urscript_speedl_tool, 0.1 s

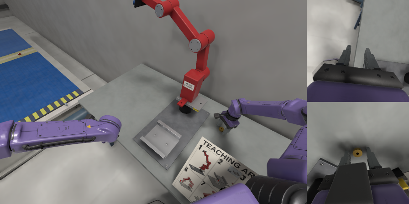R 418 728 434, -7 100 -2, 23 0 -97, 50. L -212 580 328, -28 86 43, 65 -16 74, 42. Base. Head -18 48. Camera 745, 0 74 67, 100 0 0

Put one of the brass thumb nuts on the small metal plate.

speedl(in_tool([0.001, 0.001, 0.003, 0.01, 0.08, 0.00]), a=5) # right
rq_move(119) # right
speedl(in_tool([0.000, 0.000, 0.000, 0.00, 0.00, 0.00]), a=5) # left
rq_move(142) # left
set_base([0.000, 0.000, 0.00])
set_head([0.00, 0.00])
